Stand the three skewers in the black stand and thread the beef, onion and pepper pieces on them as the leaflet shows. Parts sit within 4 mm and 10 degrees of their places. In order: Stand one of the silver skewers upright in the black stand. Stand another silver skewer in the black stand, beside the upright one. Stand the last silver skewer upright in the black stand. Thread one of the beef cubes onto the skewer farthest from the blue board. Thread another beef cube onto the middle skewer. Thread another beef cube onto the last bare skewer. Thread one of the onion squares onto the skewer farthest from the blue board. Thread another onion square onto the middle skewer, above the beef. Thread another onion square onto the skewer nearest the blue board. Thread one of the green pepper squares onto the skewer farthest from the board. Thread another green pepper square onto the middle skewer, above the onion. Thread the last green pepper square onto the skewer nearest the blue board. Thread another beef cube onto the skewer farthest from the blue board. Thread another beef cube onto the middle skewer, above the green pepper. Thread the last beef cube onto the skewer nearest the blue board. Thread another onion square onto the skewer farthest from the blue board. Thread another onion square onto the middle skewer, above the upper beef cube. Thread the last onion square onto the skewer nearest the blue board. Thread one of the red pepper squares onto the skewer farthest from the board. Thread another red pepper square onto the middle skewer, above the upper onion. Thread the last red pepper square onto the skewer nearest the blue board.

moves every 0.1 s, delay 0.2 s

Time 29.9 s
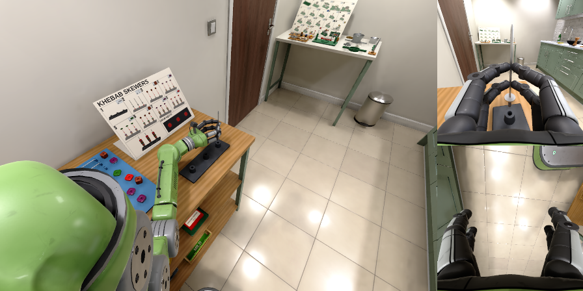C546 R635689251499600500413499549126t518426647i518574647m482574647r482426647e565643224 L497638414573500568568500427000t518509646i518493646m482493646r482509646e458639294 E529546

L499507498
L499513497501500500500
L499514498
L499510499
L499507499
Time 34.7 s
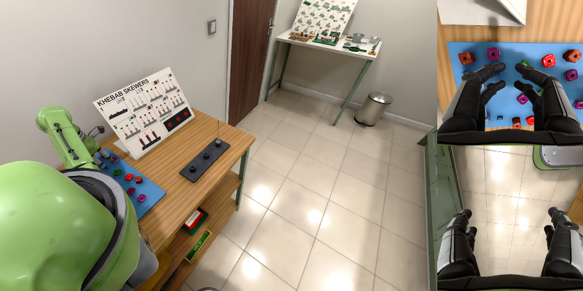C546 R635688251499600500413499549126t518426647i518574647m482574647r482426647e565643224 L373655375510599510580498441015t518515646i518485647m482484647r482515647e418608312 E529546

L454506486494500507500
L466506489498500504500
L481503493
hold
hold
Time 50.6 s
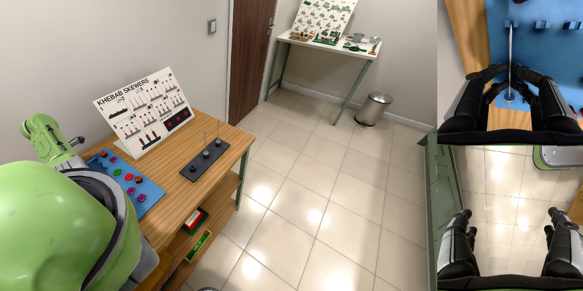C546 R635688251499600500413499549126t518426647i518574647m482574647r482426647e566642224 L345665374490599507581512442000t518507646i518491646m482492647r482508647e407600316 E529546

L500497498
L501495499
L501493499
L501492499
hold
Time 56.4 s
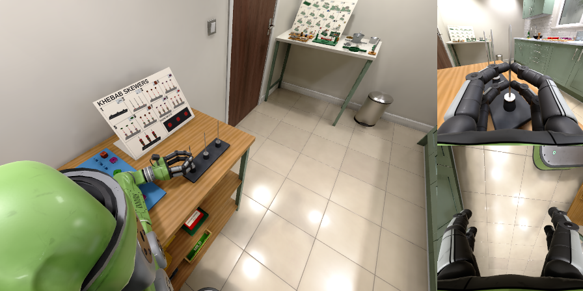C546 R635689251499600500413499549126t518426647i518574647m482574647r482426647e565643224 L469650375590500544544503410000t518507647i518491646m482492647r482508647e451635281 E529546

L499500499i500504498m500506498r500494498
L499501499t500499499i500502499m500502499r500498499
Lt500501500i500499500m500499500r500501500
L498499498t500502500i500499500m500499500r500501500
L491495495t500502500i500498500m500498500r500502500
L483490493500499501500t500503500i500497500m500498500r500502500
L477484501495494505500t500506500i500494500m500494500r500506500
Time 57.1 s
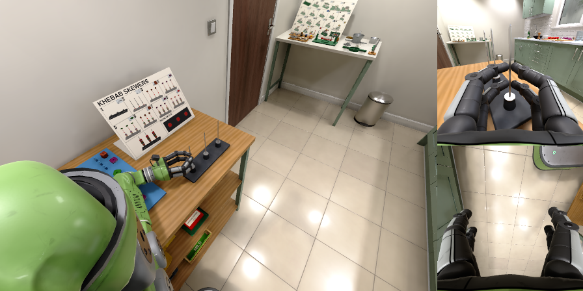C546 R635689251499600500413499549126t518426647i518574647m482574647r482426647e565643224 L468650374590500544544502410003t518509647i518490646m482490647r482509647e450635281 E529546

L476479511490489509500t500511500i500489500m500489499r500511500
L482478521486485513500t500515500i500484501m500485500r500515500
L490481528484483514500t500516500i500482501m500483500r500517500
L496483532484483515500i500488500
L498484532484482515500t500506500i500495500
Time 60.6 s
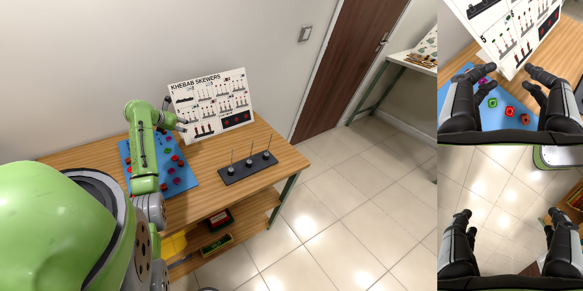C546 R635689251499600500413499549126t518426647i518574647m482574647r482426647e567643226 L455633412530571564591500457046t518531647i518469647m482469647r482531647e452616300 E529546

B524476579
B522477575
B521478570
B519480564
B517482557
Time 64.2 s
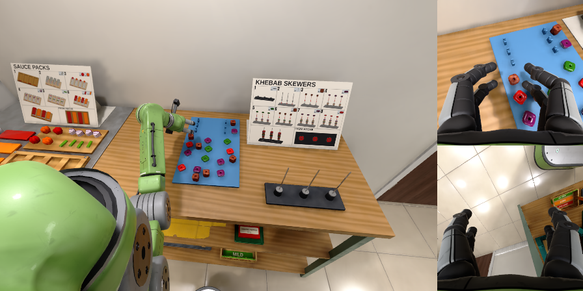C546 R635689251499600500413499549126t518426647i518574647m482574647r482426647e565643224 L464643418529571564591500459046t518531647i518469647m482469647r482531647e456619304 E529546

hold
hold
hold
L500509499500496500500t500497500i500503500m500504500r500497500
L499517499500493500500t500491500i500509500m500509500r500491500
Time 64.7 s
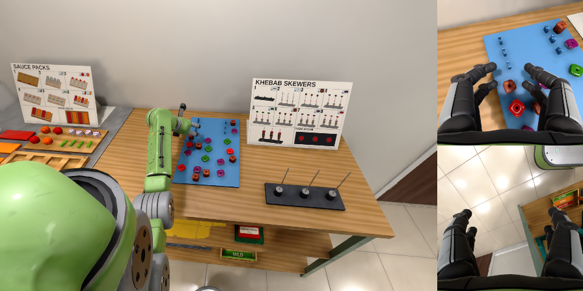C546 R635689251499600500413499549126t518426647i518574647m482574647r482426647e565643224 L467647420529571564591500459046t518531647i518469647m482469647r482531647e456620305 E529546

L499517498501495500500t500488500i500512500m500513500r500487500
L499509499501498500500t500488500i500513500m500513500r500487500
L499505499t500489500i500512500m500512500r500488500
L500502499t500497499i500505498m500506498r500495498
Lt500497498i500505497m500508496r500492496
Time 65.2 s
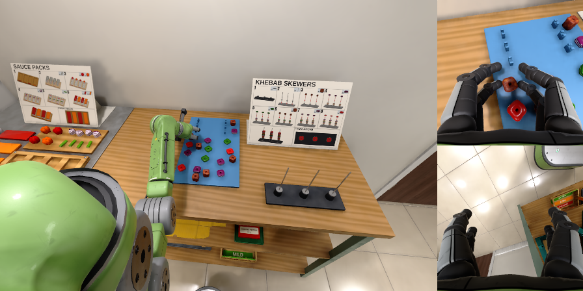C546 R635689251499600500413499549126t518426647i518574647m482574647r482426647e565643224 L466653420525571566594500465021t518518647i518481647m482480648r482520647e457622302 E529546

Li500503497
Lt500499499
L499498499m500508497
L499495499
L500491499
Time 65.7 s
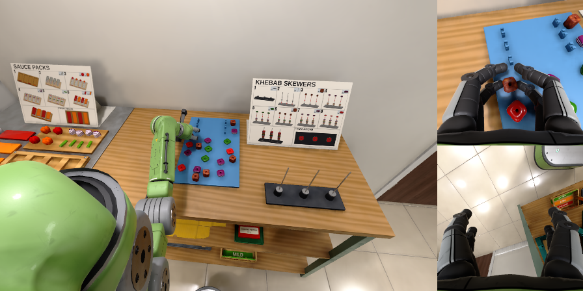C546 R635689251499600500413499549126t518426647i518574647m482574647r482426647e565643224 L466654420525571566594500465010t518514645i518488644m482481646r482519646e457622302 E529546

L504485496
L511479492
L524476483
L537476475500501500500
L545477469
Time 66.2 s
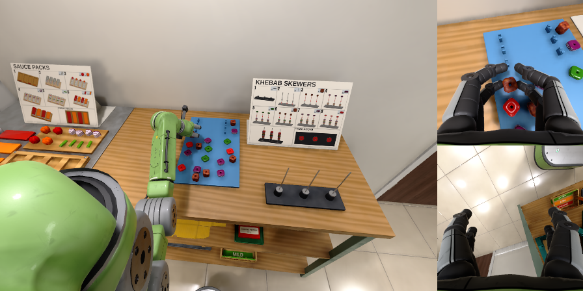C546 R635689251499600500413499549126t518426647i518574647m482574647r482426647e565643224 L471646416525570567594500465010t518514645i518488644m482481646r482519646e459621300 E529546

L548477468500502500500
L549478468
L548479468
L549479467499502500500
L549480467
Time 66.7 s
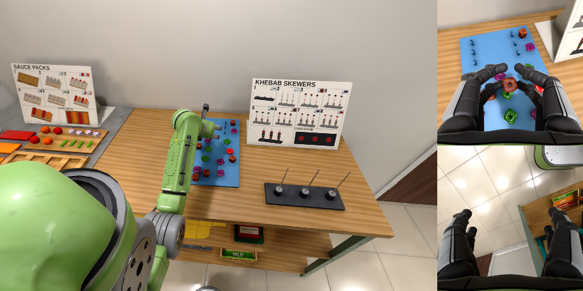C546 R635689251499600500413499549126t518426647i518574647m482574647r482426647e565643224 L496634400526570567593501464010t518514645i518488644m482481646r482519646e466620289 E529546

L549481467500502499500e511497490
Re501500500 L549481467500502499500e513503496
L549482467e515501498
L549482467499502500500e515496498
L550483467e517493498
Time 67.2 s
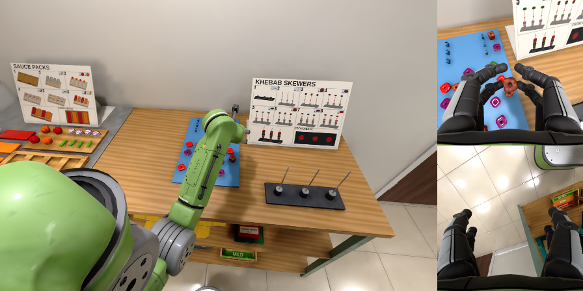C546 R635688251499600500413499549126t518426647i518574647m482574647r482426647e565643224 L522624383527570566592500461010t518514645i518488644m482481646r482519646e472619284 E529546

L550484467500502500500e520496500
L549485467500503500500e521496502
L549486467e523493501
L549487467499502499500e525490499
L549488466e526489498
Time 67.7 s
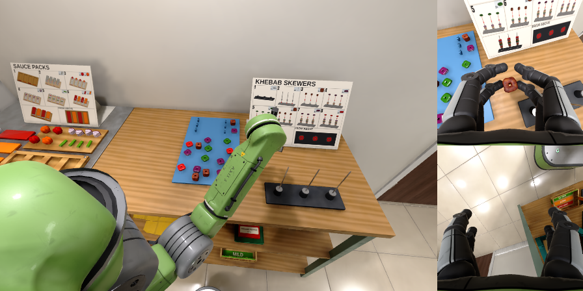C546 R635688251499600500413499549126t518426647i518574647m482574647r482426647e565643224 L548616365529570565591501458010t518514645i518488644m482481646r482519646e482616283 E529546

L549489466500502499500
L550490466500502500500
L550491466500502500500
L549492466
L548495466
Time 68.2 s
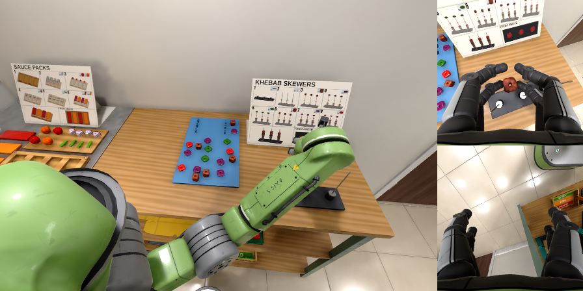C546 R635689251499600500413499549126t518426647i518574647m482574647r482426647e565643224 L575611348531571564590501456010t518514645i518488644m482481646r482519646e497609281 E529546

L547497468500502499500
L540499473
L530501479
L515501488
hold
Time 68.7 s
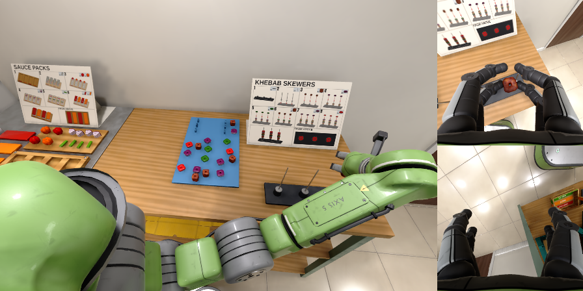C546 R634689252499600500413499549126t518426647i518574647m482574647r482426647e564643224 L597610333531571564589501455010t518514645i518488644m482481646r482519646e511602277 E529546

L498499499
L498499500
hold
hold
hold
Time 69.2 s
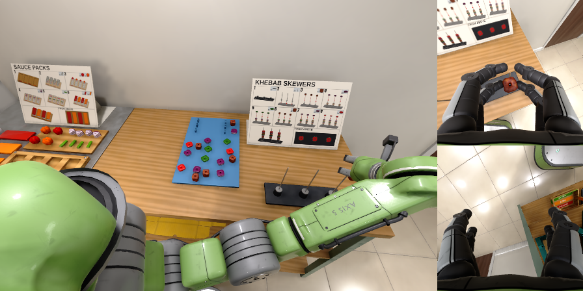C546 R635689252499600500413499549126t518426647i518574647m482574647r482426647e565643224 L599610332532570563589500454010t518514645i518488644m482481646r482519646e512602276 E529546

hold
hold
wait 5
L503499508500499500500
L507498516
L507499518500499500500
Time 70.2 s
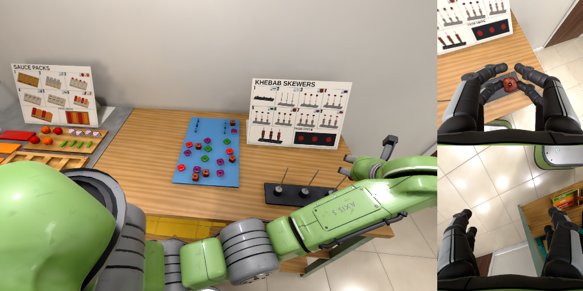C546 R635689252499600500413499549126t518426647i518574647m482574647r482426647e564643224 L599611332532570563589500454010t518514645i518488644m482481646r482519646e513601277 E529546

L506501515
L503503509
R498499499 L500504504
L498504501
L498506499
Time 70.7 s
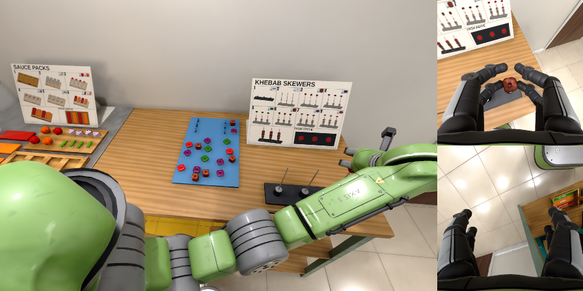C546 R634689251499600500413499549126t518426647i518574647m482574647r482426647e564643224 L603612339531571564590501456010t518514645i518488644m482481646r482519646e515600280 E529546

L499507499
L499508500
L499512500
L498520500
L498533499
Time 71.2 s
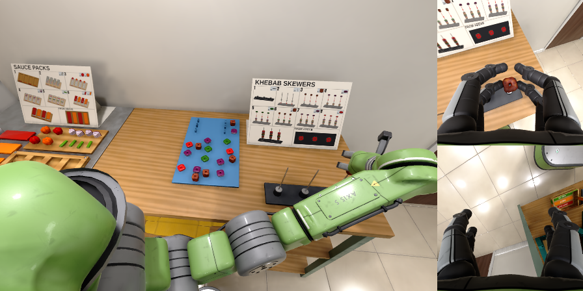C546 R634689251499600500413499549126t518426647i518574647m482574647r482426647e564643224 L603615339531571564590500456010t518514645i518488644m482481646r482519646e515602280 E529546

L498545499
L499549499
L499546500
L498535500
L498524499
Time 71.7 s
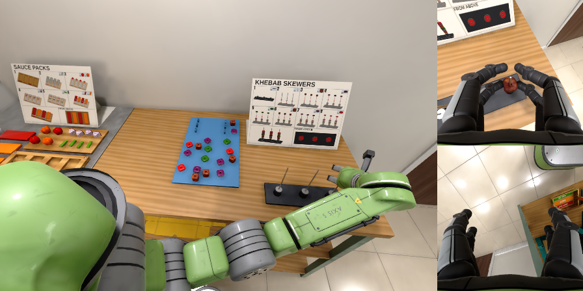C546 R634689251499600500413499549126t518426647i518574647m482574647r482426647e564643224 L603636339531571564590501456010t518514645i518488644m482481646r482519646e511611279 E529546

L499513499
L498507499
hold
hold
hold
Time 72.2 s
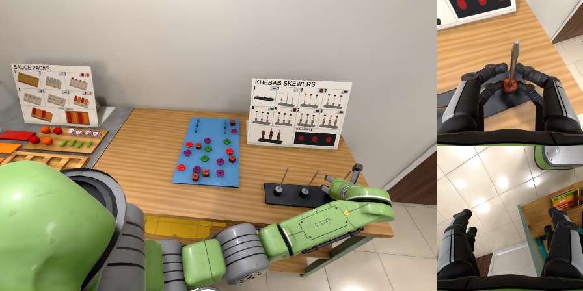C546 R634689251499600500413499549126t518426647i518574647m482574647r482426647e564643224 L603646339531571564590501456010t518514645i518488644m482481646r482519646e510614279 E529546

L499499500
hold
hold
hold
hold
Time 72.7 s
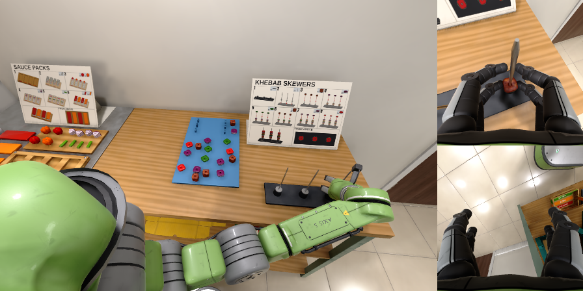C546 R634689251499600500413499549126t518426647i518574647m482574647r482426647e564643224 L603646339531571564590500456010t518514645i518488644m482481646r482519646e510614279 E529546

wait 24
L499499500500494499500
L499499500500489499500
L499498499500492500500
hold
hold
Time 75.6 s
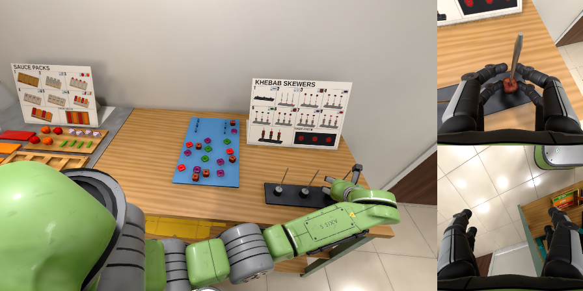C546 R634689251499600500413499549126t518426647i518574647m482574647r482426647e564643224 L603646340525570566594500465010t518514645i518488644m482481646r482519646e513613278 E529546

hold
hold
hold
hold
hold
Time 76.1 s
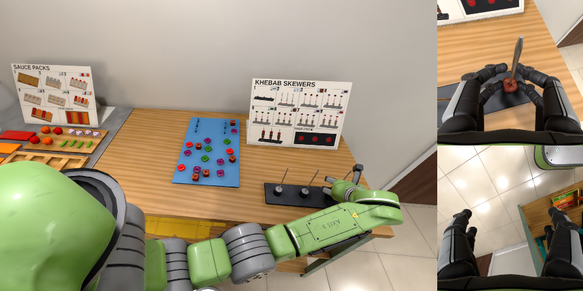C546 R634689251499600500413499549126t518426647i518574647m482574647r482426647e564643224 L603646339525570566594500465010t518514645i518488644m482481646r482519646e513612278 E529546

hold
hold
hold
hold
hold
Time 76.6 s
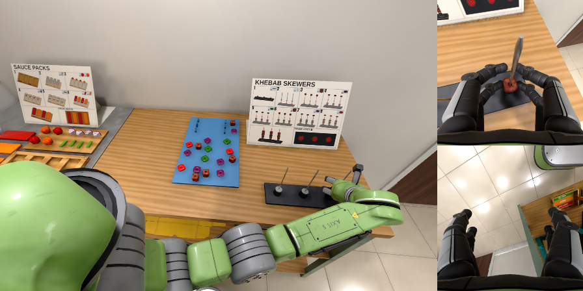C546 R634689251499600500413499549126t518426647i518574647m482574647r482426647e564643224 L603646339525571566594500465010t518514645i518488644m482481646r482519646e513612278 E529546

L499500500t500501500i500499501m500507498r500494498
L499501500t500506501i500493502m500500499r500500499
L498500500t500513501i500485502m500492500r500509500
L498496499t500516501i500482502m500488500r500512501
L498487499m500488500r500512501
L499476499m500493501r500507501
